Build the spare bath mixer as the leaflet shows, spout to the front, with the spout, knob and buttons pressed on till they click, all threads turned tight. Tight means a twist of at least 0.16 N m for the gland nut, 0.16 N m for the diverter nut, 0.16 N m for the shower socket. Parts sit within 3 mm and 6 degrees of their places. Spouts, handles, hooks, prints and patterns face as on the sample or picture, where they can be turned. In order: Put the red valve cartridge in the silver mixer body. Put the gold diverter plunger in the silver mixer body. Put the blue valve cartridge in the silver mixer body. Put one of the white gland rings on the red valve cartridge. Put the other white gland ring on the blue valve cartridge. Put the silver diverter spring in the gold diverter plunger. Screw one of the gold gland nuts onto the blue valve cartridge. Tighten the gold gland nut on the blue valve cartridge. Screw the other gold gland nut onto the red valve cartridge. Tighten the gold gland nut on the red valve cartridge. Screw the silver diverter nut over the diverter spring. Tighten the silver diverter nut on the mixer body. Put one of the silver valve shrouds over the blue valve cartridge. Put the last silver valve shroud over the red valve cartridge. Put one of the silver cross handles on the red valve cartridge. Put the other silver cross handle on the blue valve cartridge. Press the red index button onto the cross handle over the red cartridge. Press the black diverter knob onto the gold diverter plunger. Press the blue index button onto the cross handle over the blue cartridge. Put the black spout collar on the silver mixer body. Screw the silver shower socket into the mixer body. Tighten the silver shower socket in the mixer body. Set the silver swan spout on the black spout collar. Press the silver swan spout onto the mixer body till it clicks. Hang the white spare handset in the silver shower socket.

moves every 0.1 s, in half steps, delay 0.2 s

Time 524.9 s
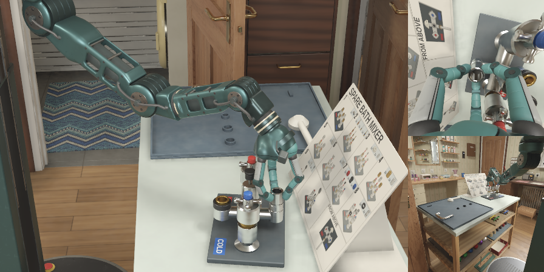C528 R541708574507598481409514540024t500480651i518510650m482510650e466671625

R498500500500496500500t500498499i501500499m499501499
Ri500500499
R500500500500492502500
R500500500496464506500
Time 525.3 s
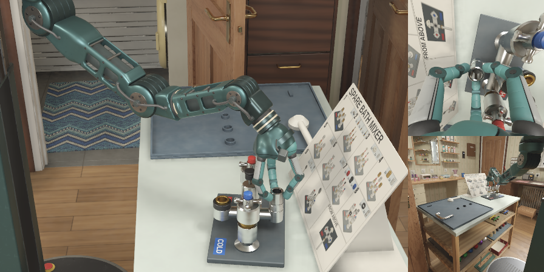C528 R541708574507598481408514538029t500477652i520511650m480512651e466671625

R498500500494434512500
R500500500495420516500
R500498500495418516500
R502500500494426514500m501499500
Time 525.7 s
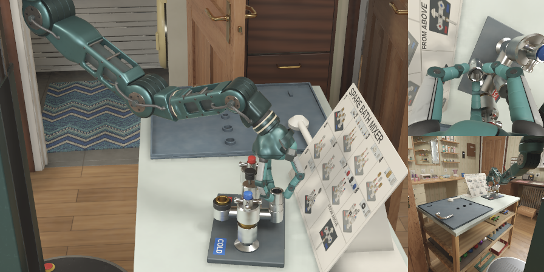C528 R541708574507598480401509506030t500477651i520512650m480512650e466667621

R500500500496434512500t500501500
R500498500496446510500
R500498500498470506500
Rm502499500
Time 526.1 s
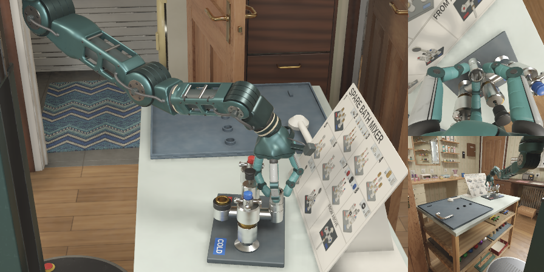C528 R541708574507598481411498454030t500477651i520512650m480512650e468654615

hold
hold
R500500500500502498500t500501501i504502502m497502501
R500500500500504498500t500502501
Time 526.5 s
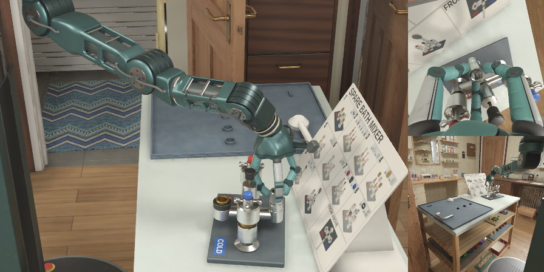C528 R541708574507598481415496447029t500477651i520512650m480512651e469651615

hold
R500500500500508500500t500499500i500500501m500500501
R500500498502532494500t500510495i485491493m515491494
R500500500504558488500t500522488i471483483m529484483
